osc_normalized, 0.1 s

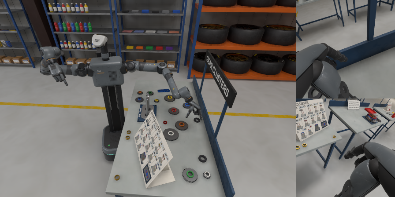R 373 -286 1299, -10 21 -97, 97 22 -5, 71, tips 17 -13 122, 29 105 124, 6 44 75, -13 40 67. L 612 664 1002, 38 -17 -91, -27 -96 6, 69, tips 17 13 122, 29 -101 125, 6 -44 75, -13 -40 67. Base. Camera 1504 133 1881, -80 14 -58, 17 98 0

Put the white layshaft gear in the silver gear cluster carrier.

[0.000, 0.000, 0.000, 0.000, 0.000, 0.000, -0.47, 0.000, 0.000, 0.000, 0.000, 0.000, 0.000, 0.000, 0.000, 0.000, 0.000, 0.000, 0.000, 0.000, 0.000, 0.000, 0.000, 0.000, 0.000, -0.43, 0.000, 0.000, 0.000, 0.000, 0.000, 0.000, 0.000, 0.000, 0.000, 0.000, 0.000, 0.000, 0.064, 0.000, 0.002]
